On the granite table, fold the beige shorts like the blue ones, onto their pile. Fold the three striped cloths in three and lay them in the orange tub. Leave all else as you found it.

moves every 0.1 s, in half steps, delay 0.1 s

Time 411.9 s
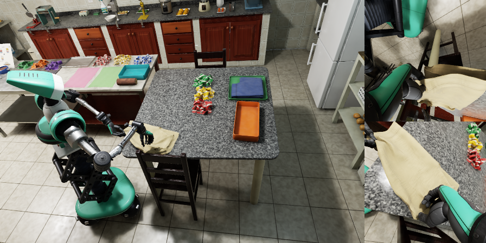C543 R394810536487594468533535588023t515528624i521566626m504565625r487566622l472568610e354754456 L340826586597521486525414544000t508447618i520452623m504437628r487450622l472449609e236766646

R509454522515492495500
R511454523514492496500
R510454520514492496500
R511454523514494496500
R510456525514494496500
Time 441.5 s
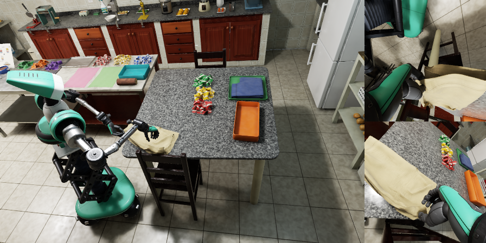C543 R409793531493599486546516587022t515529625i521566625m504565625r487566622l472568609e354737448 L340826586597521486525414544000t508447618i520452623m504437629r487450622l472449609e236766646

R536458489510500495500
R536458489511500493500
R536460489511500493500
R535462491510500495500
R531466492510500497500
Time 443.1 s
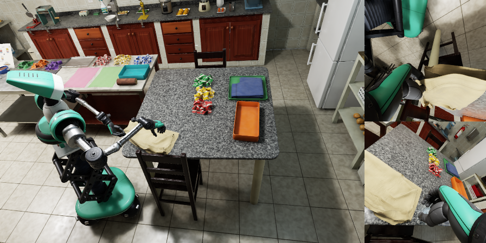C543 R423781530499600499546502589022t515529625i521566625m504565625r487566622l472568609e355738449 L340826586597521486525414544000t508447618i520452623m504437629r487450622l472449609e236766646

R494552523492494504500
R494552523492494504500
R496550524492494504500
R496550524493492502500
R496550524491494501500
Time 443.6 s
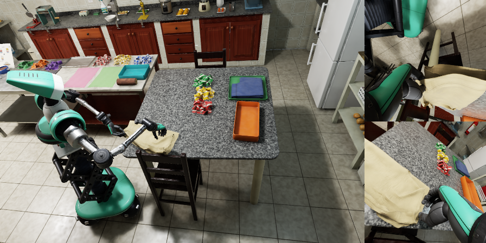C543 R422794535496600492540510591022t515529625i521566625m504565625r487566622l472568609e358749457 L340826586597521486525414544000t508447618i520452623m504437629r487450622l472449609e236766646

R495550526490494503500
R494548528492496504500
R496548528492496504500
R497548527491498501500
R497548527491498501500
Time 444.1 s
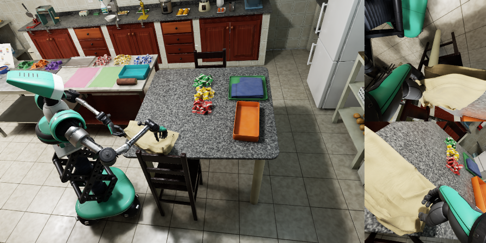C543 R421807542493598484536518592022t515529625i521566625m504565625r487566622l472568609e360757466 L340826586597521486525414544000t508447618i520452623m504437629r487450622l472449609e236766646

R496552522492496504500
R495552513492496504500
R496552501490498503500
R494544487489500502500
R490534473488500504500
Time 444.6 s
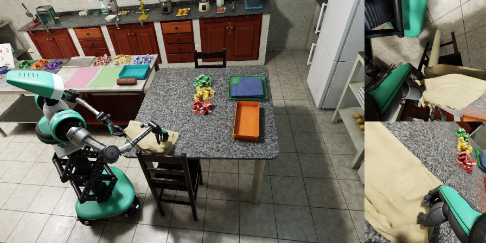C543 R420821546491597476533526591022t515529625i521566625m504565625r487566622l472568609e361762475 L340826586597521486525414544000t508447618i520452623m504437629r487450622l472449609e236766646

R487518459488500504500
R486506450488500504500
R485498448488500504500
R482494449488500504500
R485494448488500504500
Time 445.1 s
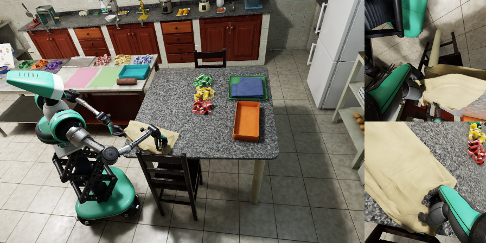C543 R417825535487593465532537587022t515529625i521566625m504565625r487566622l472568609e360761471 L340826586597521486525414544000t508447618i520452623m504437629r487450622l472449609e236766646

R486492450488500504500
R491476467490500505500
R496456486
R500444500503502499500
R501444503510504497500
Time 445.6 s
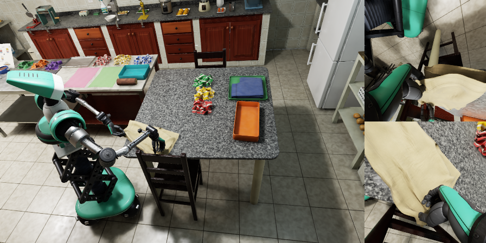C543 R414820525485589458530545584022t515529625i521566625m504565625r487566622l472568609e359757465 L340826586597521486525414544000t508447618i520452623m504437629r487450622l472449609e236766646

R502444505515504495500
R506444506515504495500
R507444509515506495500
R511446510517506493500
R512446508517504493500
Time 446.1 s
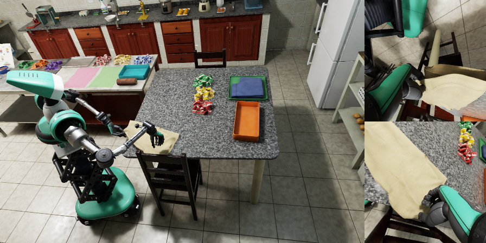C543 R415806527488594468535534587022t515529625i521566625m504565625r487566622l472568609e358751459 L340826586597521486525414544000t508447618i520452623m504437629r487450622l472449609e236766646

R511446506517504493500
R512444502517506493500e496464475
R513444498517506493500
R515446495517506493500
R515446495518506492500
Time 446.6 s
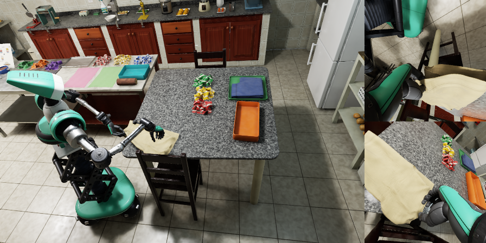C543 R418793529492598482541519589022t515529625i521566625m504565625r487566622l472568609e357743453 L340826586597521486525414544000t508447618i520452623m504437629r487450622l472449609e236767646

R517446493516506491500
R519450494515506493500
R517460495513506494500
R514470496510504495500
R507484498
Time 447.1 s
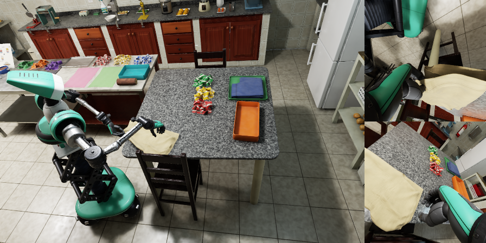C543 R423779528499600498546502589022t515529625i521566625m504565625r487566622l472568609e355732448 L340826586597521486525414544000t508447618i520452623m504437629r487450622l472449609e236766646

R503494499
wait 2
L498500499t511479488
Lt509488495i500508497m501515493r500498500l500498500
L498500499t508507503i500495501m500507495r500492500l499491500
L498500499t507516506i500491502m500506496l500492500
L496500499t507525506i499484502m500500496r501488500l500490500
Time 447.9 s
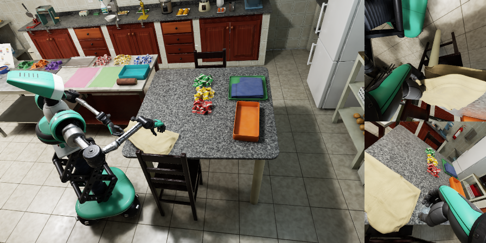C543 R423777528500600500547500588022t515529625i521566625m504565625r487566622l472568609e355730447 L340826586597521486525414544000t508447618i521452623m504436629r487448621l472446609e236767646

Lt509528506i500482502r501488500l500493500
Lt506519503i499486501m500496499r500493500l500493500
Lt501504500i500490500m500498499r500498500l500496500
Lt499497499i500494500
Lt498498499i500494500m500497499r500498500l500496500
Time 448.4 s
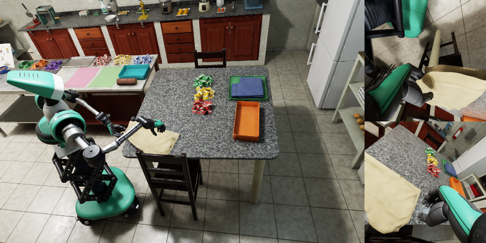C543 R423777528500600500547500588022t515529625i521566625m504565625r487566622l472568609e355730447 L340826586597521486525414544028t517476625i520432625m504435625r488434621l472434610e235767646

L498498499l500497500
Li500497500m501497500
L496500499i500500501
Li500501501m501500501
Li500502501m500501501
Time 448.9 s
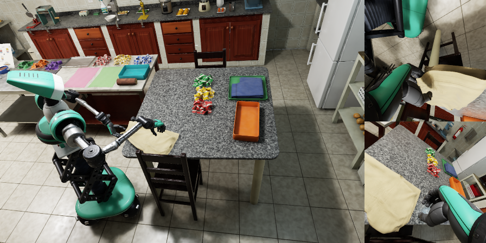C543 R423777528500600500547500588022t515529625i521566625m504565625r487566622l472568609e355730447 L340826586597521486525414544030t515474624i521427625m504431624r487432621l472430609e235767646

Li500503500
hold
Li500503499m500501500
Li501503499
B495504500
B485512500
B475521500
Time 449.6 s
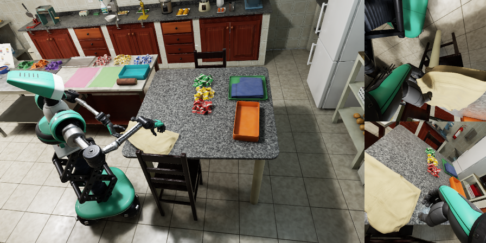C543 R423778528500600500547500588022t515529625i521566625m504565625r487566622l472568609e354730447 L339826586597521486525414544026t515474624i522433625m504432625r487432622l472430610e234767646

Li499500500 B469527500
B467528501
B471524501
B480516500
B491507499
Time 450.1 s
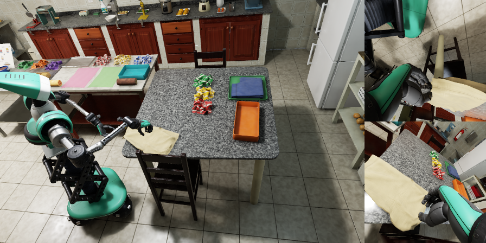C543 R401776530501600500547500588022t515529625i521566625m504565625r487566622l472568609e335730448 L317826587597520487524414544026t515474624i521433625m504432625r487432622l472430609e215767647

B498505495
B500509488
B499518477
B497527468
B496535459
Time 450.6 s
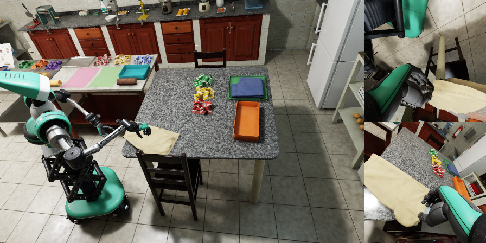C543 R398778525500600500551500586022t515529625i521566625m504565625r487566622l472568609e327730448 L316826586596521482527414543026t515474624i521433625m504432625r487432622l472430609e213767650

B496541451
B496547443
B497551437
B497555433
B496558429
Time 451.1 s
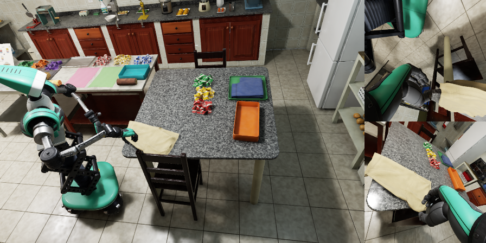C543 R377777513500600500566500575022t515529625i521566625m504565625r487566622l472568609e294730450 L308826589591521464535414537026t515474624i521433625m504432625r487432622l472430610e220767670

B496560426
B496561425
B496561426
B496559428
B497557431
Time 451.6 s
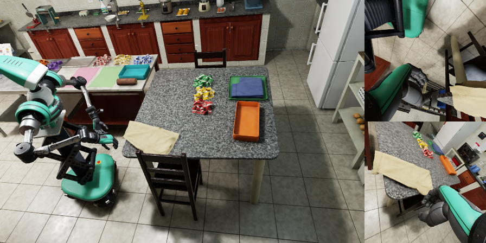C543 R346777503500600500584500555022t515529625i521566625m504565625r487566622l472568609e250730464 L300826594578521441543414527026t515474624i521433625m504432625r487432622l472430609e236767695

B497553435
B496549440
B496543447
B496537454
B497530463
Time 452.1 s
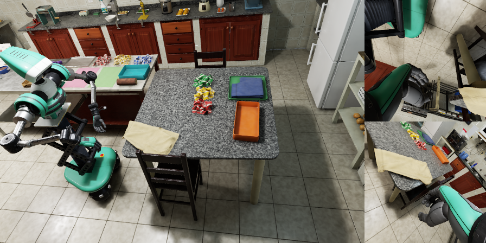C543 R320777502500600500594500535022t515529625i521566625m504565625r487566622l472568609e217730484 L294826600564521426548414517026t515474624i521433625m504432625r487432622l472430609e255767713

B498523472
B499515481
B499507491
hold
hold
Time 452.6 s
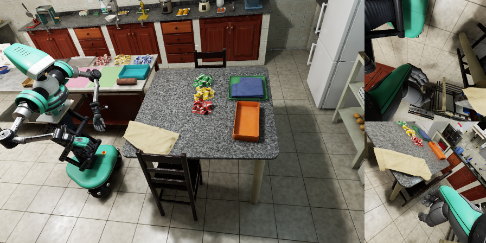C543 R311777502500600500596500528022t515529625i521566625m504565625r487566622l472568609e204730494 L293826602558521421549414513026t515474624i521433625m504432625r487432622l472430609e264767719

hold
hold
hold
R499500502
R500506500 L500498500
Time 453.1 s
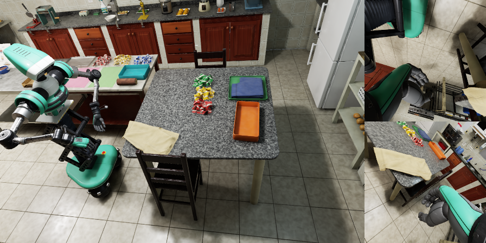C543 R311777502500600500596500528022t515529625i521566625m504565625r487566622l472568609e204730494 L293826602558521421549414513026t515474624i521433625m504432625r487432622l472430609e263767719

R501512498e500508500 Le503508503
R501520498e501510498 L500498500e504516506
R500528500e501506498 Le507524509
R500528500e501496498 Le507524509
R499534502e503490497 L500496500e510528508
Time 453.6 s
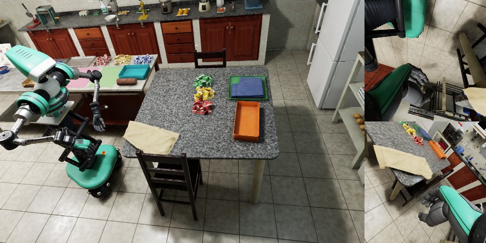C543 R311782502500600500596500528022t515529625i521566625m504565625r487566622l472568609e204732494 L293826602558521421549414513026t515474624i521433625m504432625r487432622l472430609e264769720

R502538501e506490500 Le512530508
R501538496e504496501 Le514536509
R498542499e504506501 Le514536509
R500542500e506518502 L500498500e514538507
R500538500e506522502 Le513536507
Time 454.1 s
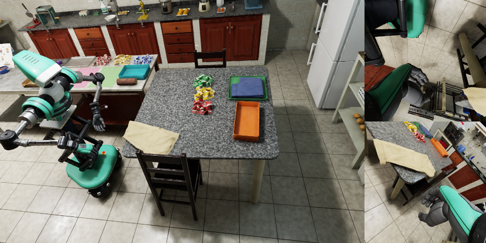C543 R311793502500600500596500528022t515529625i521566625m504565625r487566622l472568609e205732494 L293826602558521421549414513026t515474624i521433625m504432625r487432622l472430609e267778722

R500538500e504524501 Le513536505
R500534500e504524501 L500498500e514532503
R499532502e502524501 Le514532503
R499524502e502522501 L500500500e512526502
R498518499e500518500 Le508520501
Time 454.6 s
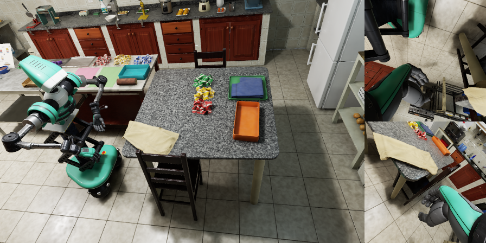C543 R311802502500600500596500528022t515529625i521566625m504565625r487566622l472568609e206737494 L293826602558521421549414513026t515474624i521433625m504432625r487432622l472430609e271786724

R498512499e500514500
Re498512499 L498502499
hold
R500498500 L500500500
L500500500
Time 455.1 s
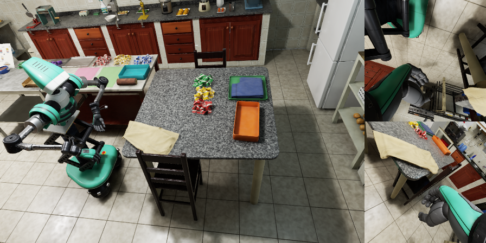C543 R311804502500600500596500528022t515529625i521566625m504565625r487566622l472568609e206741494 L293826602558521421549414513026t515474624i521433625m504432625r487432622l472430609e272790724

hold
Rt500499500m500501500r500501500 Li500499500
R500504506501500498500 L501502503497498503500
R502508513503502492500 L506502506493496508500t500501500m500499500r500499500l500499500
R502512524507502487500t500498500i500502500m500501500r500502500l500502500 L511502510488494515500
R501516532508504484500t500499500i500501500r500501500l500501500 L516500514482492521500t500502500i500499500r500498500l500498500
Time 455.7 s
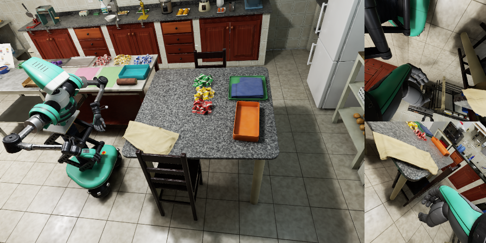C543 R311805503503600501596496527023t515528625i521566625m504566625r487567622l472568609e205740495 L294826603559520422552416517027t515474624i521432625m504432625r487432622l473430609e271789725

R502518537509504482500t500497500i500503500m500503500r500503500l500503500 L518502515479490524500
R500520540511504481500t500499500i500501500m500501500r501500500l500501500 L519502517477488524500i500498500m500499500r500498500l500498500
R501520539511504481500t500497500i500503500m500503500r500503500l500503500 L517502517477488524500
R501520539509506480500t500499500i500501500m500500501r500501500l500501500 L517502517478488526500t500501500m500498500
R501520539509504480500t500496500i500503500m500503500r500504500l500504500 L518502515478488526500r500499500l500499500
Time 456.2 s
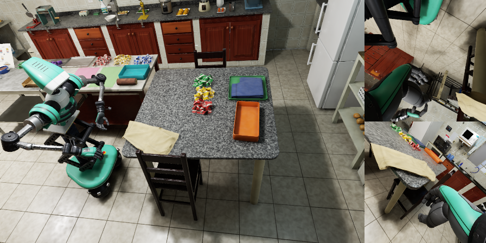C543 R312810513520597510595478523029t515525625i521569625m504569625r488569622l472571609e203737496 L299826607562519424565434537031t515476624i521430625m504431625r487429622l473428609e267785731

R501522539511504481500t500499500i500500501m500500499r500500499l501500500 L520502516478488526500t500502500i500499500
R504520537511504481500t500496500i500504501m500504500r500504500l500504500 L519502513477490524500m500499500r500499500l500499500
R504520537509504480500t501500500i500500501m500501500r500499500l500499500 L519500513477490524500r500499500l500499500
R503520539509504480500t500496500i500504500m500505501r500504500l500504500 L518502515479488524500t500501500i500499500m500499500r500499500l500498500
R502520537509504480500t500501500i500500499m500499500r500499500l500499500e496540494 L518502515478488526500t500501500m500499500r500499500e478514507
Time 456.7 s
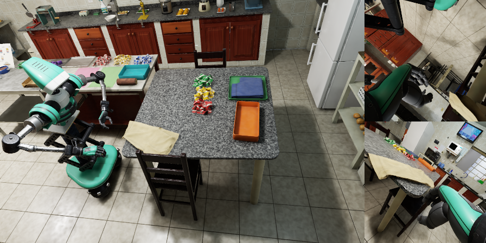C543 R313815523538591517590460517035t515522625i521572626m504572625r487572622l472574609e202740495 L304827611566518427573459555034t515478624i521429625m504429625r487428622l473426609e265781734

R502520537511504481500t500495500i500504499m500504500r500505500l500505500e498540495 L517504512478488526500t500502500i500498500m500499500r500499500
R504518537511504481500t500501500i500500499m500500499r500501500l500499500 L515502512477488524500r500499500
R502520537511504481500t500495500i500505500m500505500r500505500l500505500 L515502512477488524500m500498500r500498500l500499500
R502520537509504480500t500499500i500500501m500501500r500499500l500500499 L515500512476488525500
R502518535509504480500t500495500i500505500m500505500r500504500l500505500 L517500510478488526500t500501501i500499501l500498500
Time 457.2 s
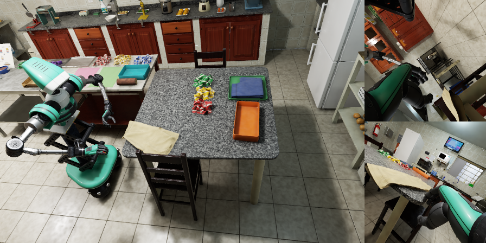C543 R314820533554581523582443509042t515519625i521576625m504576625r487576622l472578610e203749494 L308827614569519431572488569037t515479624i521427625m504427625r487426622l473425609e257788735

R501518534509506480500t500500499i500499500m500499500r500499500l500501500 L516502510479488524500
R501518534509504482500t500496500i500504500m500504500r500505500l500505500 L516502510477488524500t500502500i500498500m500499500r500499500
R502518535504502482500t500499500i500501500m500499500r500501500l501500500 L515504512473488522500t501500500i500501500m500501500r500501500l500501500
R505518534502500484500t500496500i500504500m500504500r500504500l500503500 L515504512472490520500t500502500i500499500m500498500r500499500l500499500
R505518534501500485500t500499500i500500499m501500500r501500500l500499500 L514504509472490518500t501500500m499500500l499500500
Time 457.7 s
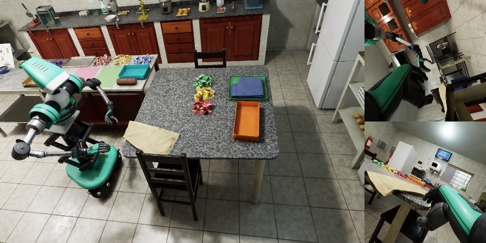C543 R316824542567569526571430502048t515515624i521579626m504578625r487579622l473581609e208757493 L312828617572520434564519575040t515481625i521426626m504426625r487426622l473424609e248796733

R503516533501502485500t500497500i500503500m500504500r500503500l500503500 L514502509472490518500t500502500i500498500m500498500r500498500l500498500
R503516533501502485500t500499500i500501500m500501500r500501500l500501500 L514504509472488520500t500499500i500500499m500501500r501500500l500500499
R503516533500500483500t500497500i500503500m500503500r500503500l500504500 L516504510472488520500t500502500i500498500m500498500r500498500l500498500
R505516534500500483500t500499500i500501500m499500500r500501500l500500499 L514504509472490520500t500500499i501500500m500499500r500499500l500499500
R505516534501502485500t500497500i500503500m500503500r500503500l500502500 L514504509472490518500t500502500i500498500m500497500r500498500l500498500
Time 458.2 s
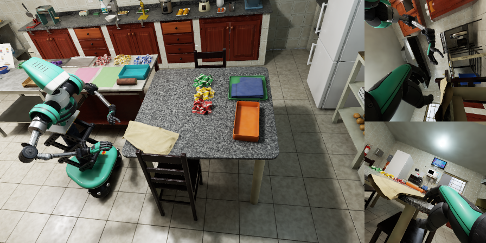C543 R317827551577559526560420502054t515512624i521582625m504582625r488582622l472585609e214767494 L316829620575517436551547572043t515482625i521424625m504424625r488424622l473422609e239806727

R505516534501502485500t501500500i500500501m500501500r500501500l501500500 L514504507472490520500t500501500i500500499m500500499r499500500l500500499
R504516531501500485500t500497500i500502500m500503500r500503500l500503500 L514504507472488520500t500502500i500498500m500498500r500498500l500498500
R504516531501500485500t500499500i499500500m500501500r500501500l500501500 L513504507472488520500t500501500i500499500m500499500r500499500l500499500
R504516531501500485500t500497500i500503500m500502500r500502500l500502500 L512504508474490518500t500502500i500498500m500498500r500498500l500498500
R506516532500502483500t500499500i500501500m501500500r499500500e527540518 L512502508472490518500t500501500r500499500
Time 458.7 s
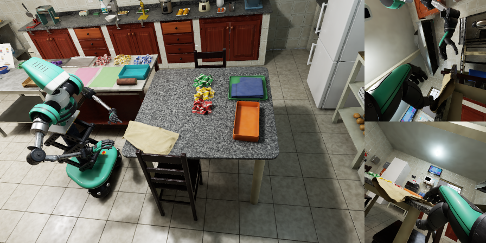C543 R318831559584548526549413500059t515510624i521583625m504584625r488585622l473587609e220778497 L320830622578514439534572561047t515484624i521423625m504422625r487422622l473420609e233813719

R506514532500502483500t500498500i500503500m500502500r500502500l500502500 L513504507472490520500t500502500i500498500m500499500r500498500l500498500
R506514532501500485500t500499500i500501500m500501500r500501500l500501500 L513506507472490520500t500501500i500499500r500499500l500499500
R506516530501500485500t500497500i500502500m500503500r500503500l500501500 L514504507472490520500t500502500i500499500m500499500r500498500l500499500
R506514530501502485500t500499500i500500499m500501500r500501500 L513504507472488520500t500501500r500499500
R506514530501502485500t500498500i500502500m500502500r500502500l500501500 L511504504474488520500t500502500i500498500m500498500r500499500l500499500
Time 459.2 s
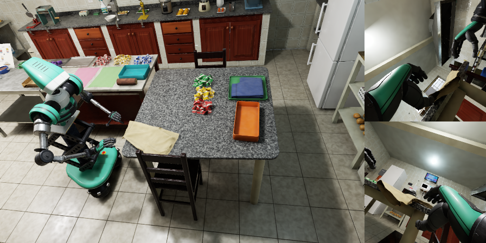C543 R320835567590535525536407499064t515507624i521586626m504586625r487587622l473589609e226789503 L323831624581514443515589542050t515486624i521421625m504421625r487420622l473418609e228818711

R506514530501500485500i500501500 L511504506474490520500t500501500i500499500m500499500
R504514529500500483500t500498500i500503500m500502500r500502500l500502499 L511504506472490520500t500501500i500498500m500498500r500499500l500498500
R504514529500500483500t500499500i500501500m500501500r500501500l500501500 L511504504472490520500i500500501m500499500l500499500
R507514528501502485500t500498500i500502500m500502500r500502500l500502499 L511504504472490518500t500501500i500499500m500499500r500498500l500499500
R508512526501502485500t500499500i501500500m500501500r500501500l500502499 L511504504472490518500r500499500
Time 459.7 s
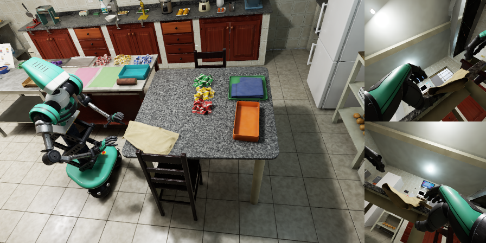C543 R322838574594522525523403499068t515506624i521589625m504588625r487589622l473590609e231799510 L327832625583515447495598520053t515487624i521419626m504419625r487419622l473416609e223822703

R506510524500502487500t500498500i500501500m500502500r500502500l500502499 L509504503477490517500t500502500i500499500m500499500r500499500l500499500
R504508518501500490500i500501500l500501500 L506502502482492515500
R502504511500500494500l500501500 L504500501488496509500
L502500501495498502500
hold
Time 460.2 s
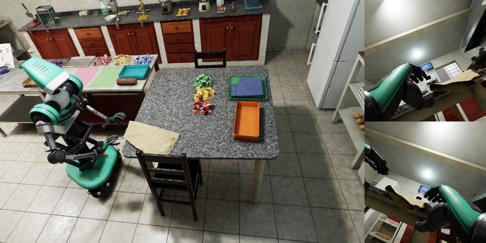C543 R323840579596513524514401498071t515504624i521590625m504590625r487591622l472592608e234805517 L329833626585516450483598503056t515489624i521418626m504418625r487418622l473415609e219824695

hold
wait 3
R499500497
hold
R500500500
hold
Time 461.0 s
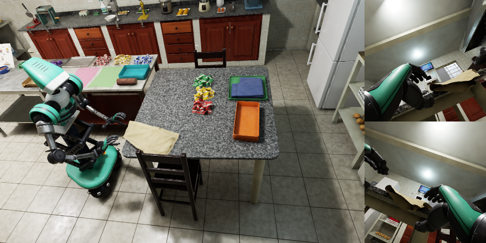C543 R323840579596513524514401498071t515504624i521590625m504590625r487591622l473592608e234805517 L329833626585516450483598502056t515489624i521418626m504418625r487418622l473415609e219824695

Rt500499500
R504498501
R509498505
R519496513t500499500i500501500m500501500r500501500l500501500
R526494518
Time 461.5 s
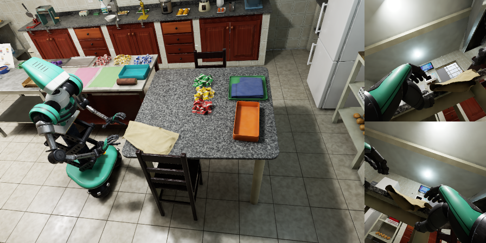C543 R324840580596513524514401498072t515503624i521590625m504590625r487591622l472592608e235805518 L329833626585516450483598502056t515489624i521418626m504418625r487418622l473415609e219824695

R531494520t500499500i500502500m500502500r500502500l500502499
R534494517i500501500m500501500r500501500l500501499e524502517
R535494515502500501500t500499500i500501500m500501500r500501500l500502499e526502516
R533494514
R533498514
